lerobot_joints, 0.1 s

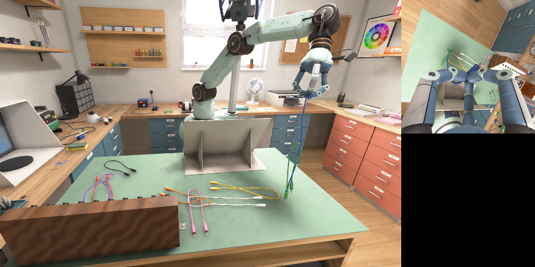R joints -33 36 48 -28 84 126, 600 249 1236, 34 -28 -90, -9 -96 26, 2, tips 0 -10 133, 7 4 130, -7 6 134. Torso joints 307. Base. Camera 1142 -177 1339, -92 12 -38, 13 99 1
{"j1.pos": -32.7, "j2.pos": 36.1, "j3.pos": 47.8, "j4.pos": -27.7, "j5.pos": 83.6, "j6.pos": 125.9, "grip.pos": 1, "thumb_x.pos": 0.0, "thumb_y.pos": -9.9, "thumb_z.pos": 133.0, "index_x.pos": 7.2, "index_y.pos": 3.7, "index_z.pos": 129.5, "middle_x.pos": -6.7, "middle_y.pos": 5.9, "middle_z.pos": 133.6, "t1.pos": 307.3, "forward.pos": 0.0, "left.pos": 0.0, "turn_left.pos": 0.0}

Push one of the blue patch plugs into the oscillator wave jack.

{"j1.pos": -32.6, "j2.pos": 34.7, "j3.pos": 43.8, "j4.pos": -27.0, "j5.pos": 85.9, "j6.pos": 123.1, "grip.pos": 0, "thumb_x.pos": 0.0, "thumb_y.pos": -5.7, "thumb_z.pos": 129.8, "index_x.pos": 6.0, "index_y.pos": 3.4, "index_z.pos": 128.9, "middle_x.pos": -0.2, "middle_y.pos": -0.1, "middle_z.pos": 128.2, "t1.pos": 307.3, "forward.pos": 0.0, "left.pos": -0.1, "turn_left.pos": 0.0}
